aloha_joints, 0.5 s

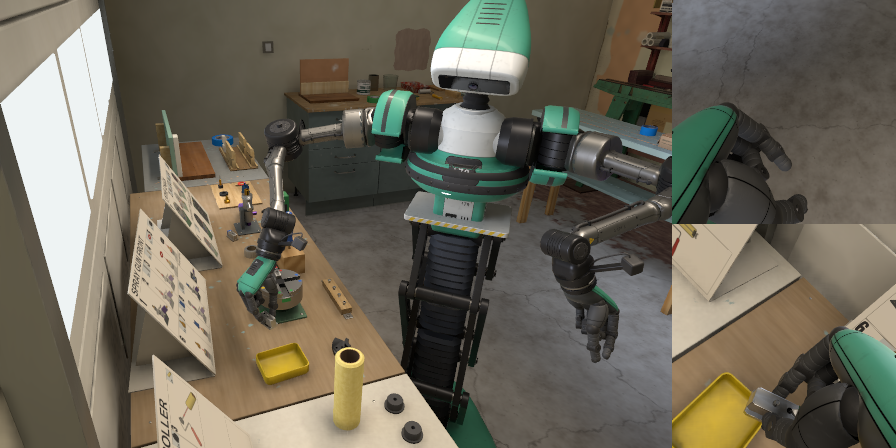R joints 59 74 -78 102 -128 51 -107, 492 -354 144, -1 24 -97, 88 -45 -12, 4, tips 17 32 124, 17 58 126, 6 45 63, -10 43 56, -22 42 51. L joints 95 53 -105 101 76 -105 -159, 461 327 243, 44 17 -88, 77 -57 28, 13, tips 15 -27 124, 15 -66 125, 7 -44 74, -10 -40 66, -22 -39 60. Torso joints 416. Base. Camera 1266 99 832, -84 -31 -45, -36 93 3
[1.665, 0.932, -1.830, 1.768, 1.331, -1.826, -2.769, 0.13, 0.015, -0.027, 0.124, 0.015, -0.066, 0.125, 0.007, -0.044, 0.074, -0.010, -0.040, 0.066, -0.022, -0.039, 0.060, 1.029, 1.293, -1.365, 1.789, -2.228, 0.885, -1.866, 0.04, 0.017, 0.032, 0.124, 0.017, 0.058, 0.126, 0.006, 0.045, 0.063, -0.010, 0.043, 0.056, -0.022, 0.042, 0.051, 0.416, 0.000, 0.000, 0.000]

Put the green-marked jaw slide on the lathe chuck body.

[1.666, 0.933, -1.830, 1.769, 1.331, -1.826, -2.769, 0.13, 0.015, -0.027, 0.124, 0.015, -0.066, 0.125, 0.006, -0.043, 0.073, -0.010, -0.040, 0.065, -0.022, -0.039, 0.060, 0.977, 1.221, -1.336, 1.895, -2.452, 1.315, -1.111, 0.00, 0.018, 0.046, 0.119, 0.019, 0.043, 0.120, 0.006, 0.045, 0.063, -0.011, 0.043, 0.056, -0.022, 0.042, 0.050, 0.416, 0.000, 0.000, 0.000]
